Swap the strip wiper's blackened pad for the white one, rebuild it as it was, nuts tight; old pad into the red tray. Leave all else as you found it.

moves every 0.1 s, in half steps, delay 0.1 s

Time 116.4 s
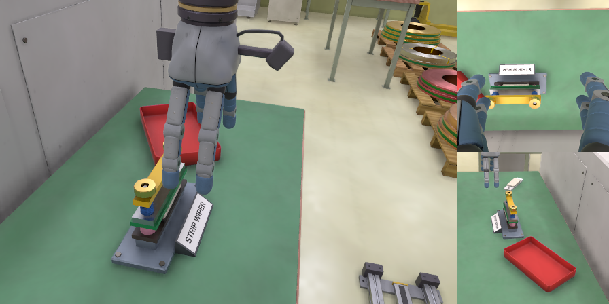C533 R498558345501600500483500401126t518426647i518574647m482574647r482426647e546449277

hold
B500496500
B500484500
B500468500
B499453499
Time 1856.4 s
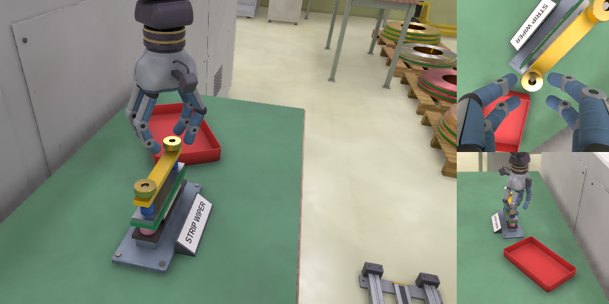C533 R482576380500600500407500462041t519472647i518528647m482527646r482473647e537458326

R516502500498614500500
R518500498500614500500
R515500494500614500500
R515500490500612500500
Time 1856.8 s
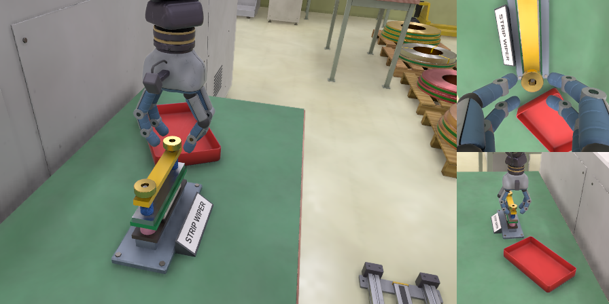C533 R485576380500600500409500540041t519472647i518528647m482527646r482472647e538457325

R511500489498612500500
R509500487498606500500
R507502491498570500500
R504500496500528500500
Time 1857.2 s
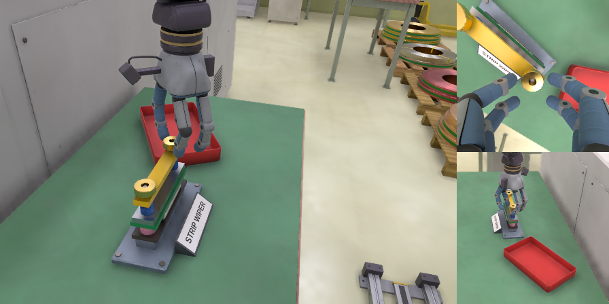C533 R487576377500600500461500592041t519472647i518528647m482527646r482472647e540456324

hold
hold
Rt500502500i500498500m500498500r500502500
Rt500505500i500494500m500495500r500505500
Rt500508500
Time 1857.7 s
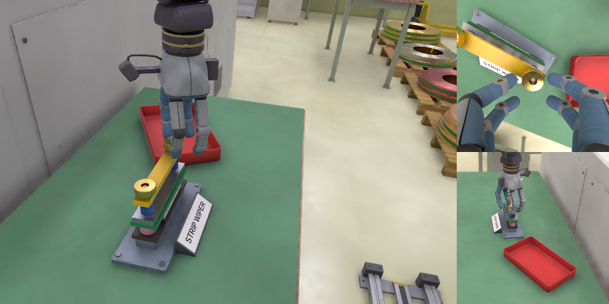C533 R488576377500600500465500594039t519472647i518527647m482527646r482473647e540456323

Rt500505500i500494500m500495500r500505500
Rt500505500i500494500m500495500r500505500
Rt500501500i500498500m500498500r500502500
Rt500505498i500493497m500495498r500506498
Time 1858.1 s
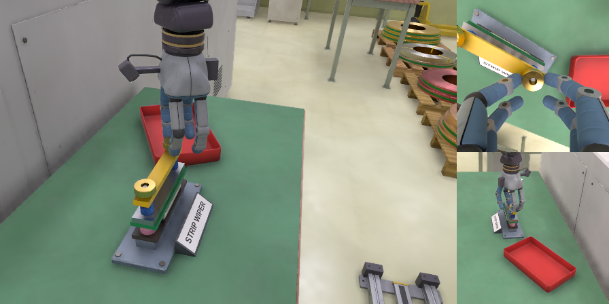C533 R488576377500600500465500594028t519478647i518522647m482521646r482478647e540456323

Rt500509497i500487495m500490496r500511496
Rt500512495i500482493m500486494r500515494
R498500500500492500500t499511496i500483494m500489496r500511496
R498500502500478500500t499512496i500482494m500492498r500507498
